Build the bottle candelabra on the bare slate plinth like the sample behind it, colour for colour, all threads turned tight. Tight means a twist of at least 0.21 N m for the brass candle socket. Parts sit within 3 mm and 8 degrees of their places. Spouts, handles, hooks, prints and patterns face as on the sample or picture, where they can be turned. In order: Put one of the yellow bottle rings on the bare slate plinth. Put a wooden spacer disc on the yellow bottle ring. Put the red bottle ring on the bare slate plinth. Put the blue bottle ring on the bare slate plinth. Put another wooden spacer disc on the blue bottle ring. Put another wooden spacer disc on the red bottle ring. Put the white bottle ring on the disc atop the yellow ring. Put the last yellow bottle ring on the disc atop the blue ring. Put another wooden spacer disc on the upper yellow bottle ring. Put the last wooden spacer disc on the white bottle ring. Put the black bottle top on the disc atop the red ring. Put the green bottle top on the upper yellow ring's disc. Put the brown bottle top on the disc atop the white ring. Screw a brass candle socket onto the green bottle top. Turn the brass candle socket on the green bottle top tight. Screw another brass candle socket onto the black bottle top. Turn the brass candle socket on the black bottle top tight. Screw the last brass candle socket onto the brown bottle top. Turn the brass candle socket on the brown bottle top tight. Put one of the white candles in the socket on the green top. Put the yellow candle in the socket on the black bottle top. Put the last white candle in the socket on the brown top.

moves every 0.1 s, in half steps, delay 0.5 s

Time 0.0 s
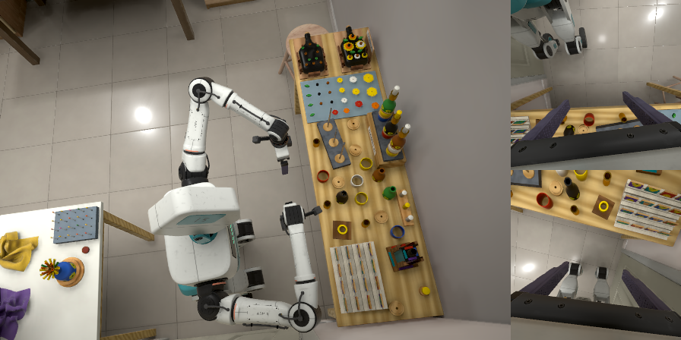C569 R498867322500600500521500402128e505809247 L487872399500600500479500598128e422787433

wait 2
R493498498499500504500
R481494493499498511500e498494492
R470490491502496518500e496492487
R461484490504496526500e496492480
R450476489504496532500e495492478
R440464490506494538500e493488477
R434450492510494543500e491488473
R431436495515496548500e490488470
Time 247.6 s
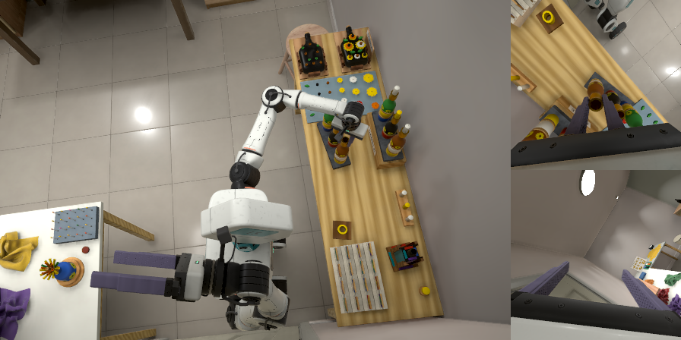C569 R413669271403476508480591536128e482760253 L554873415500600501423500564031e484820439

L499500498500522500500
hold
hold
L499500498500500500510
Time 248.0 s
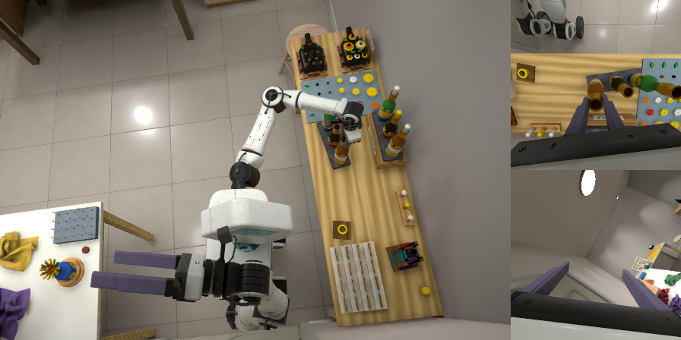C569 R413669271403476508480591536128e482760253 L554873414501600500493500600031e484821439

L499500498500500500509
hold
hold
hold
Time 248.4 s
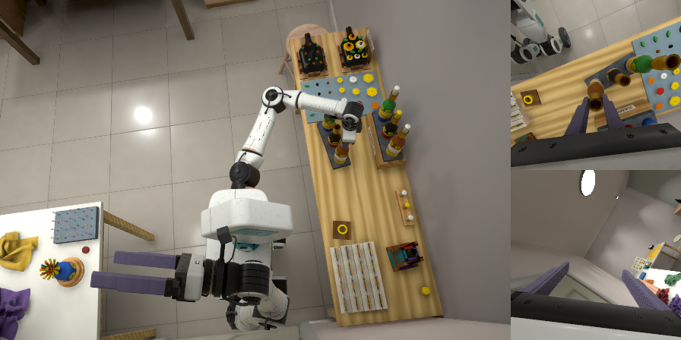C569 R413669271403476508480591536128e482760253 L554873414501600500511500599031e484821439

hold
L501500502500476500500
L501500502500432500500
L500500500500402500500e499490498
L500500500500394500500
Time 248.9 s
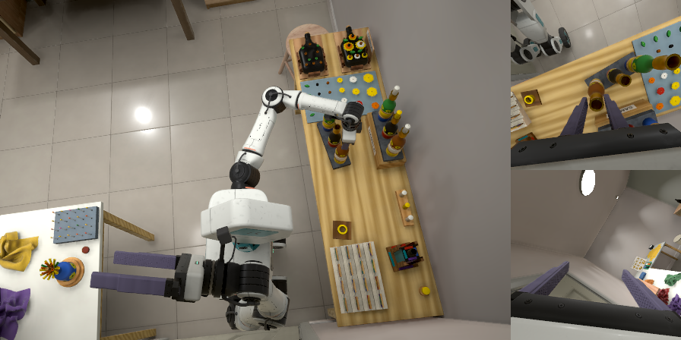C569 R413669271403476508480591536128e482760253 L554873414501600500511500599040e484821439

L500500500500392500500
L500500500498392501500
L500500500498392501500
L500500500500392500500
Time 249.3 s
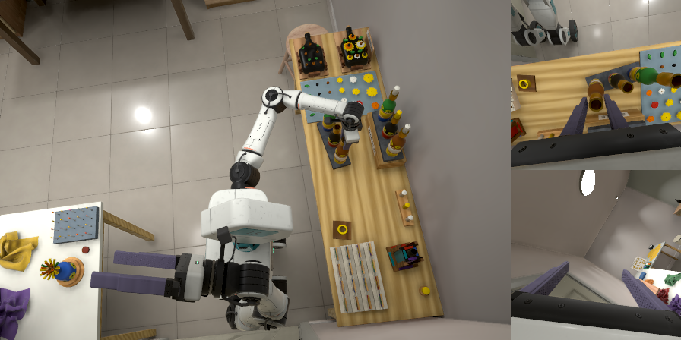C569 R413669271403476508480591536128e482760253 L554873414500600500469500595040e484820439

L500500500500394500500e498496501
L500500500500394500500
L500500500500392500500
L500500500500392500500
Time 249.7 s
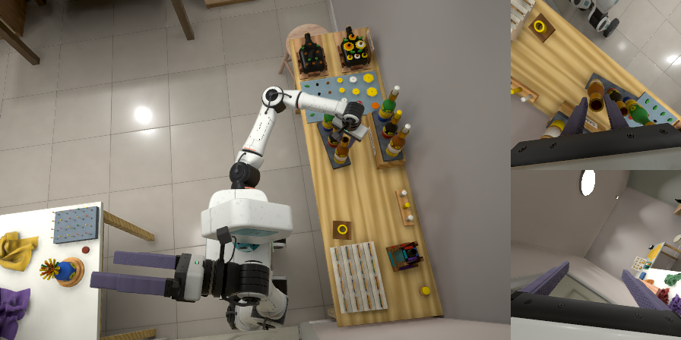C569 R413669271403476508480591536128e481760253 L554873414500600500414500552040e484820438

L500500500500392500500e497492499
L500500500500392500500
L499498498500394500500
L500500500500394500500
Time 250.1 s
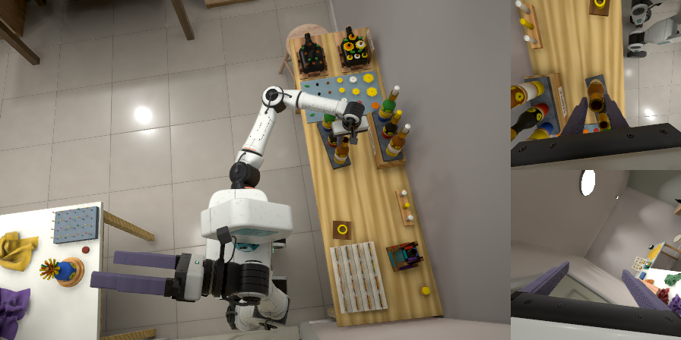C569 R413669271403476508480591536128e483759253 L554873414500600500403500474040e484820438

L500502500500392500500
L500500500500392500500
L500500500500392500500e498496501
L500500500500392500500
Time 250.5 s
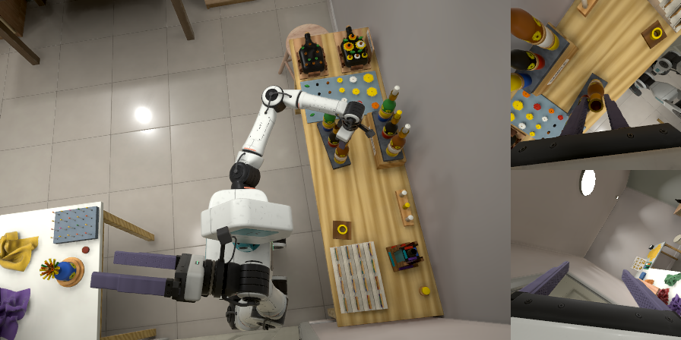C569 R413669271403476508480591536128e481760253 L553873414499600500461500408040e484819438

L500500500500394500500
L500500500500394500500e498496501
L500500500500392500500
L500500500500392500500
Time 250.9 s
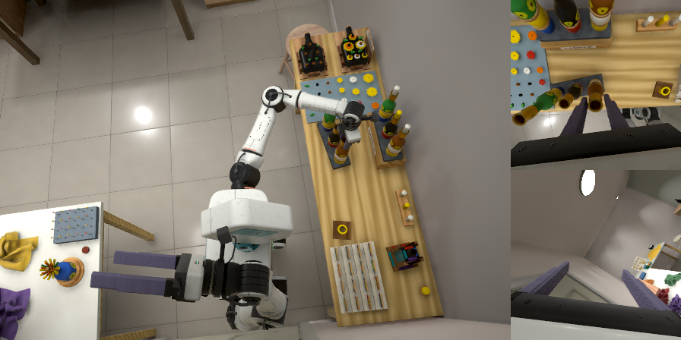C569 R413669271403476508480591536128e482760253 L554873414500600499540500409040e484819438

L500502500501392502500
L500500500501392502500e499492498
L500500500500392500500
L500498500500394500500
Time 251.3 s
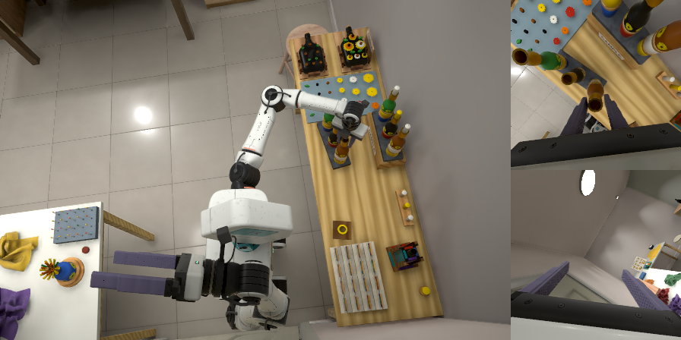C569 R413669271403476508480591536128e483759253 L554873414500600499594499466040e483818438

L500500500500418500500
L500500500500460500500
hold
L500500500
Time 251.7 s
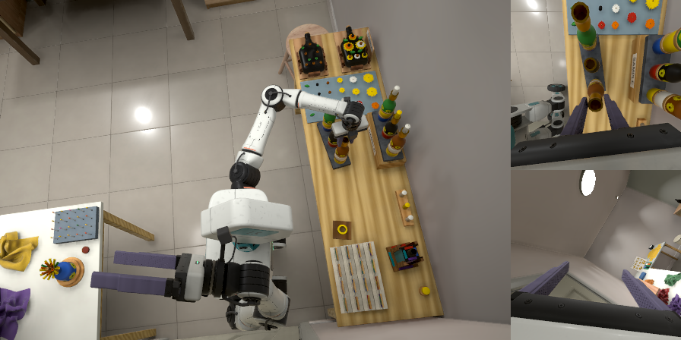C569 R413669271403476508480591536128e482760253 L554873414500600500589500545040e483817438

L500500500500500500460
hold
hold
hold
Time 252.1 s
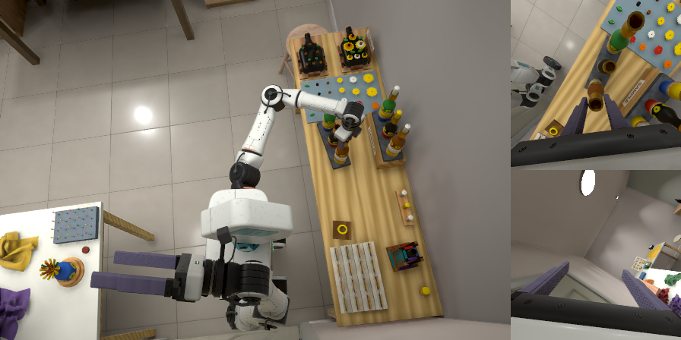C569 R413669271403476508480591536128e482759253 L554873414500600500567500575040e483818438

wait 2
L500500500500524500500
L500500500500568500500
L500500500500598500500e498500501
L500500500500606500500
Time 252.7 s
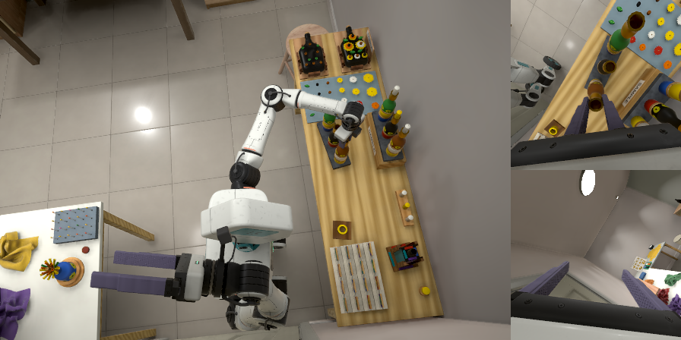C569 R413669271403476508480591536128e482760253 L554873414500600500566500575031e483818438

L500500500500606500500
L500500500500606500500
L500500500500608500500e502500499
L502500499500608500500
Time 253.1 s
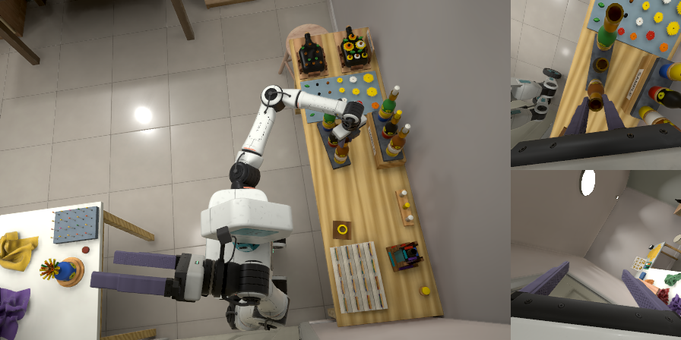C569 R413669271403476508480591536128e482760253 L554873414500600500592500540031e483818438

L502500499500608500500
L502500499500608500500
L502500499500608500500e499494498
L502500499500608500500
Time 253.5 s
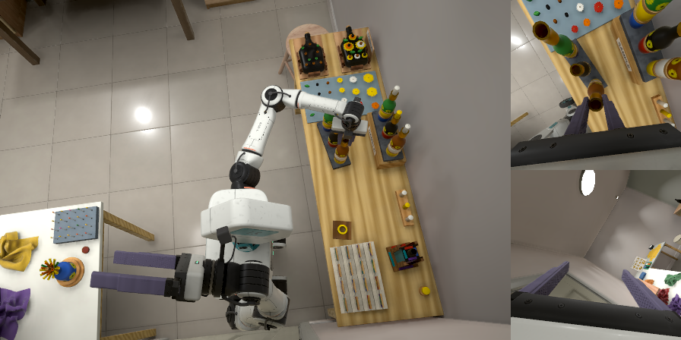C569 R413669271403476508480591536128e482759253 L553873414500600500592500462031e483818438

L502500499500608500500
L504500499500608500500
L504500499499608498500
L504500499499608498500
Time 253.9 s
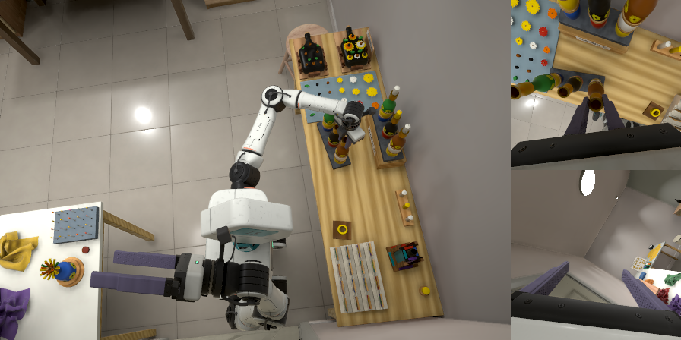C569 R413669271403476508480591536128e482760253 L553873414499600500536500407031e484818438

L503500497499608498500e500498500
L503500497500608500500
L503500497500608500500
L501500497498608501500
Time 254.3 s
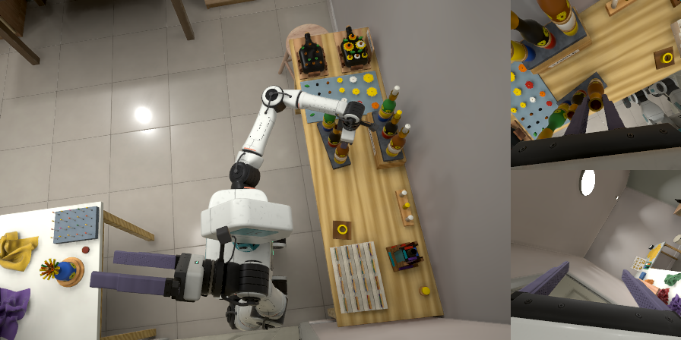C569 R413669271403476508480591536128e481760253 L553873415499600500457500410031e484819438

L501500497498608501500
L501500497498608501500e498498501
L501500497500608500500
L501500497500608500500
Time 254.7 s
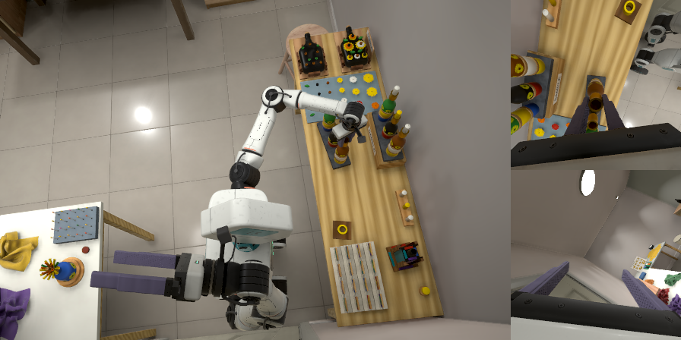C569 R413669271403476508480591536128e482760253 L553873415499600501405500468031e484820438

L501500497500608500500
L501500497498608501500
L499500498498608501500e498500501
L499500498500608500500
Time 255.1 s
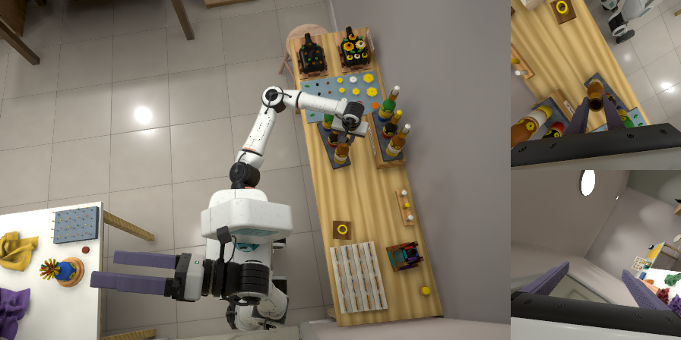C569 R413669271403476508480591536128e482760253 L554873415500600501412500547031e484820438

L499500498500584500500
L499500498500540500500
hold
hold
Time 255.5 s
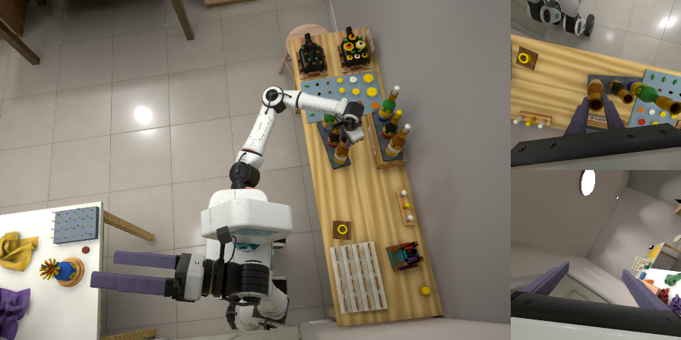C569 R413669271403476508480591536128e482760253 L554873415500600500473500596031e484821439

L499500498500500500510
L499500498500500500509
hold
hold
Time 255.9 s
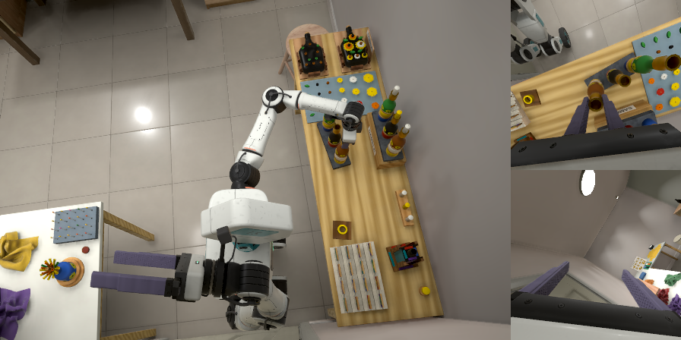C569 R413669271403476508480591536128e482760253 L554873414500600500511500599031e484821439

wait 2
L501500502500492500500
L501500502500454500500
L500500500500414500500
L500500500500396500500e500496500
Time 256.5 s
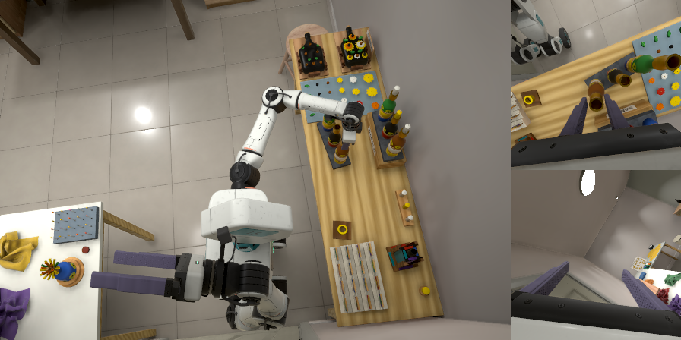C569 R413669271403476508480591536128e482760253 L554873414500600500511500599041e484821439

L500500500500394500500
L500500500500394500500
L500500500500392500500e497492499
L500500500500392500500
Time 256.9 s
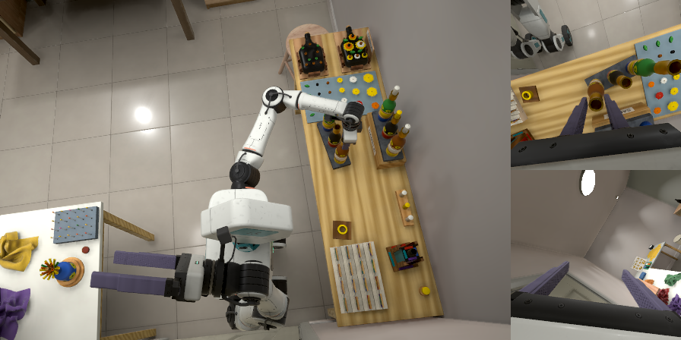C569 R413669271403476508480591536128e482760253 L554873414500600500497500600040e484821439

L500498500500392500500
L500500500500394500500
L500502500500394500500
L500500500499392498500
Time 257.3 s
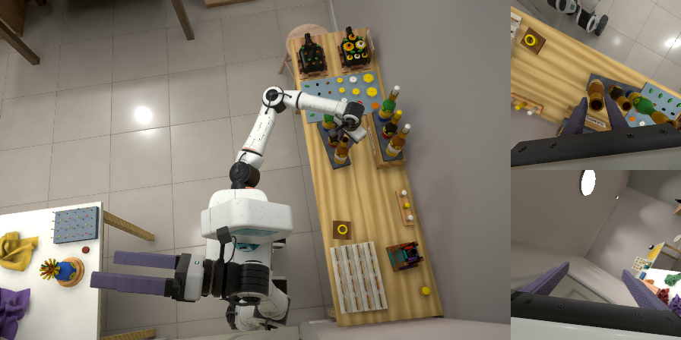C569 R413669271403476508480591536128e482760253 L554873414500600501420500560040e484820438

L500500500499392498500e496494501
L499500498500392500500
L499500498500392500500
L500500500500392500500
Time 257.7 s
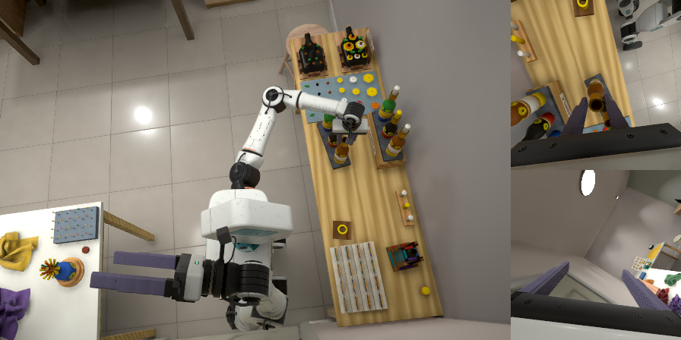C569 R413669271403476508480591536128e481760253 L554873414499600501401500484040e484820438

L501500502500394500500
L500500500500394500500e497492499
L500500500500392500500
L500498500500392500500
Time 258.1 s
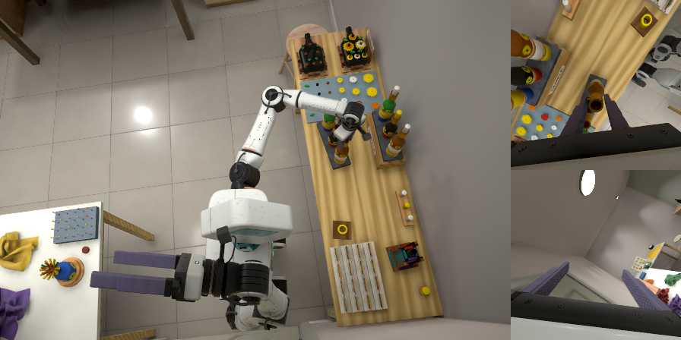C569 R413669271403476508480591536128e483759253 L554873414500600500444500417040e484819438

L500500500500392500500
L500500500500392500500
L500500500500394500500
L500500500500394500500e498496501
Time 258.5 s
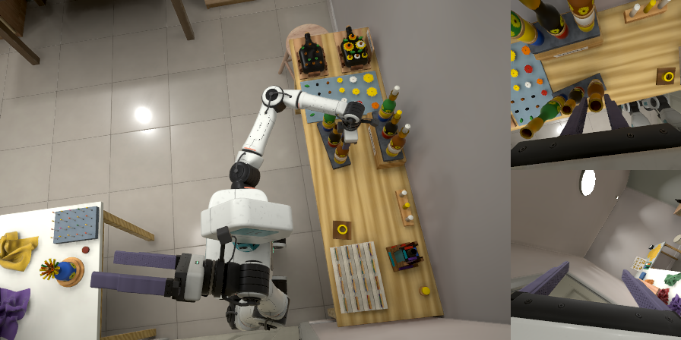C569 R413669271403476508480591536128e481760253 L554874414500600500521500402040e484818438

L500502500500392500500
L500500500500392500500
L500500500500392500500e499492498
L500500500500392500500
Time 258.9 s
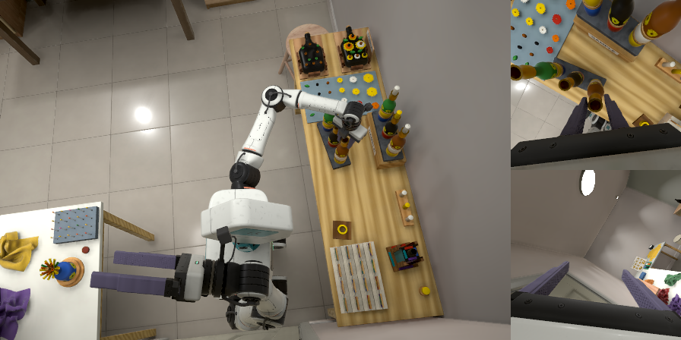C569 R413669271403476508480591536128e481760253 L554873414500600500585500448040e483819438

L500500500500400500500
L500500500498438501500
L500500500498478501500
hold
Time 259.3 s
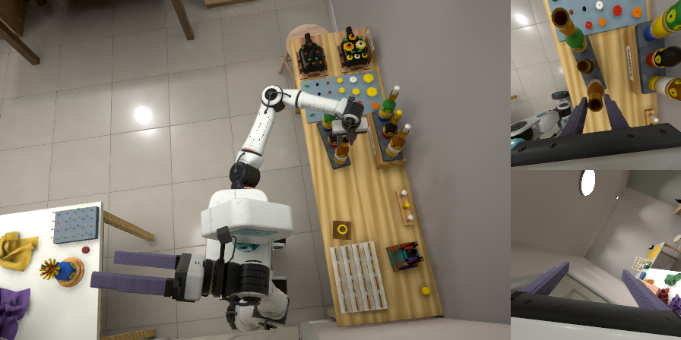C569 R413669271403476508480591536128e482760253 L554873414500600500597500526040e483818438

L500500500500500500460
hold
hold
hold
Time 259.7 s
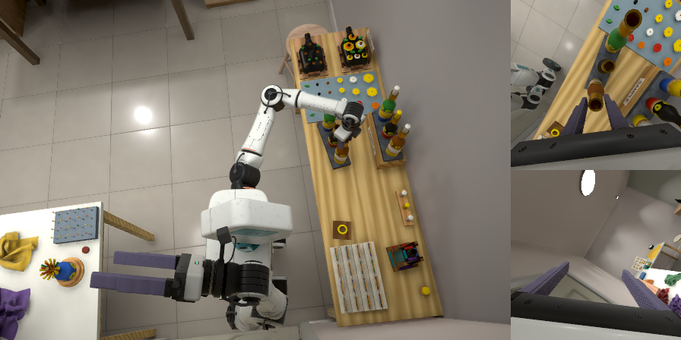C569 R413669271403476508480591536128e481760253 L554873414501600500568500574040e483817438

hold
hold
L500500500502508499500
L500500500502546499500
L500500500500586500500
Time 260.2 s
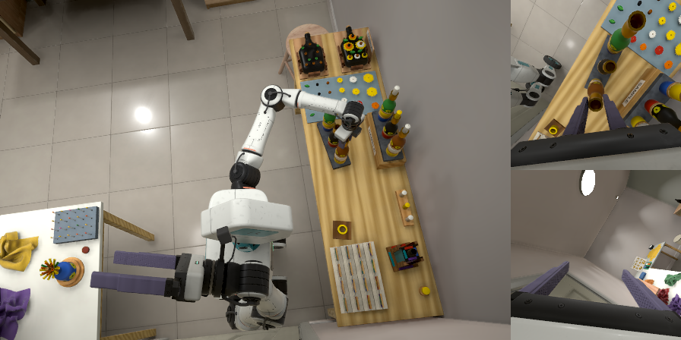C569 R413669271403476508480591536128e481760253 L554873414501600499566500575031e483817438

L500500500500604500500
L500500500500606500500e500498500
L500500500500606500500
L500500500500608500500
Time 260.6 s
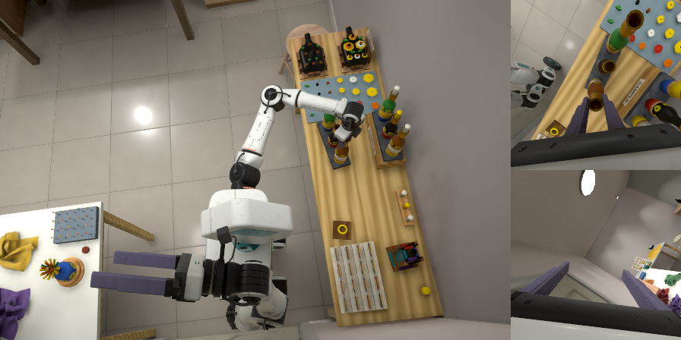C569 R413669271403476508480591536128e481760253 L554873414500600500576500564031e483818438

L501500502500608500500
L503500501500608500500
L503500501500608500500e501494497
L502500499500608500500
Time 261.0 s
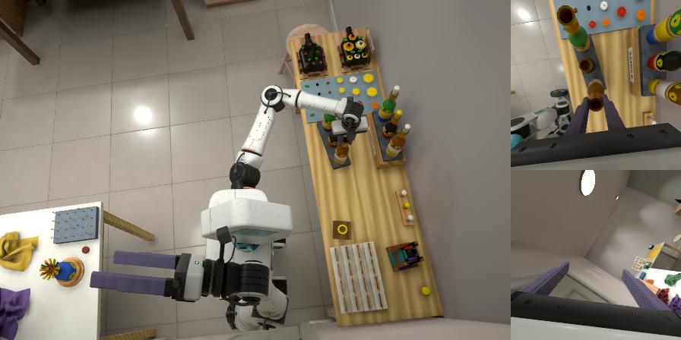C569 R413669271403476508480591536128e482760253 L553873414500600500600500491031e483818438

L502500499499608498500
L502500499499608498500
L504500499499608498500
L504500499499608498500
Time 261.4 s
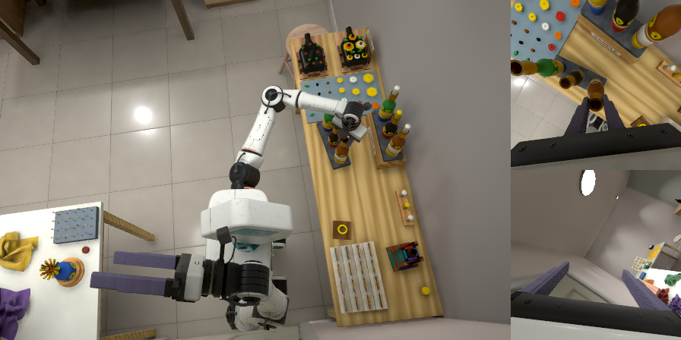C569 R413669271403476508480591536128e482760253 L553874414499600499562500422031e484818438

L504500499499608498500e500498500
L504500499499608498500
L503500497500608500500
L503500497500608500500
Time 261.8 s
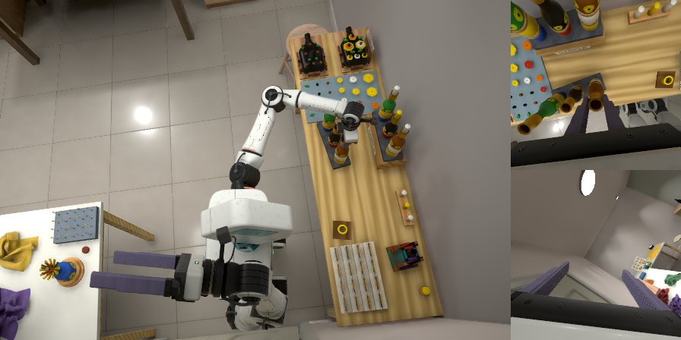C569 R413669271403476508480591536128e481760253 L553874415499600500486500401031e484819438

L503500497499608498500
L501500497497608499500e498498501
L501500497498608501500
L501500497500608500500
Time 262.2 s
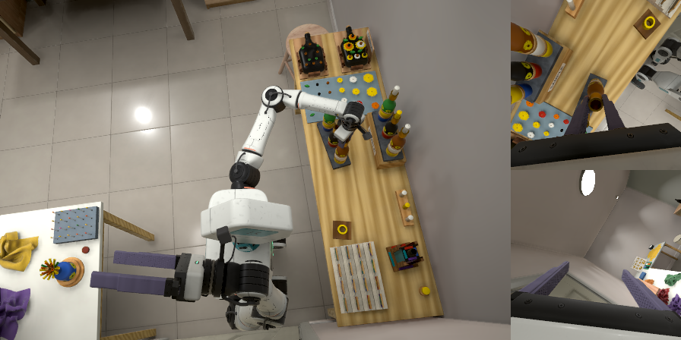C569 R413669271403476508480591536128e482760253 L553874415499600501419500442031e484820438

L501500496500608500500
L501500496500608500500
L501500496500608500500e500498500
L499500498500608500500
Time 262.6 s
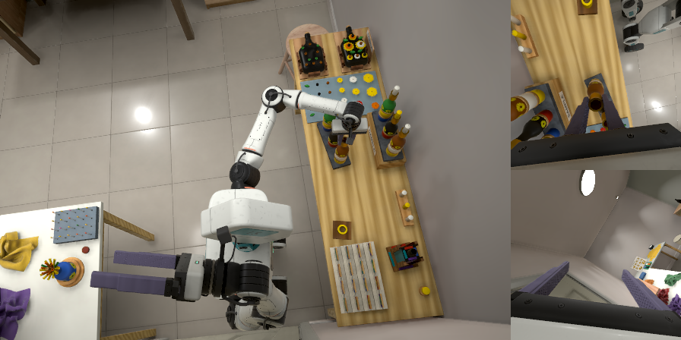C569 R413669271403476508480591536128e482760253 L553874415500600501402500519031e484820438

L499500498500608500500
L499500498500600500500
L499500498500562500500
L499500498500522500500
